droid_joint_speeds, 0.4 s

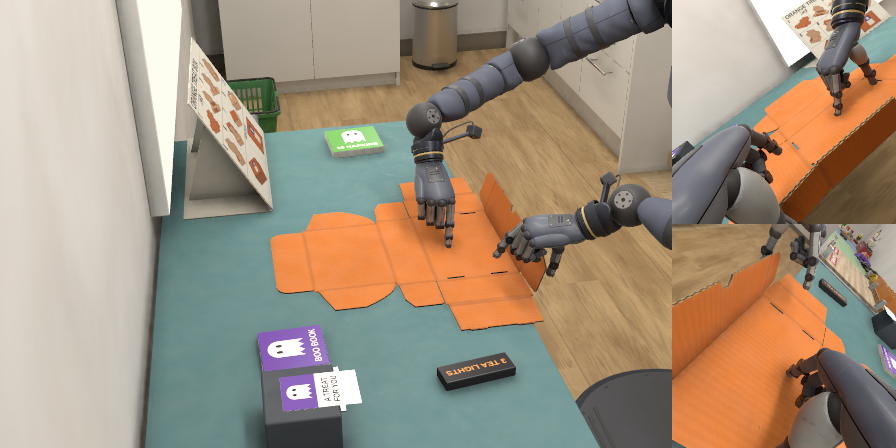R joints 56 24 -69 64 94 -64 -68, 565 -70 14, 1 0 -100, -7 100 0, 66, tips 14 -9 123, 15 101 125, 6 44 74, -10 40 66, -22 39 60. L joints 6 46 -43 126 -2 -50 57, 449 133 52, 30 -21 -93, -92 20 -34, 61, tips 15 5 125, 15 -98 125, 6 -43 74, -10 -40 66, -22 -39 60. Torso joints 744. Base. Camera 875 1506 952, -5 -87 -50, -100 8 -4

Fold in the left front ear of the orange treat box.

[0.00, 0.00, 0.00, -0.01, 0.00, 0.00, -0.01, 0.28, 0.006, -0.002, -0.004, 0.001, 0.005, -0.004, 0.000, 0.000, 0.000, 0.000, 0.000, 0.000, 0.000, 0.000, 0.000, 0.00, 0.00, 0.00, 0.00, 0.00, 0.00, 0.00, 0.37, 0.000, 0.000, 0.000, 0.000, 0.000, 0.000, 0.000, 0.000, 0.000, 0.000, 0.000, 0.000, 0.000, 0.000, 0.000, 0.000, 0.000, 0.000, 0.000]
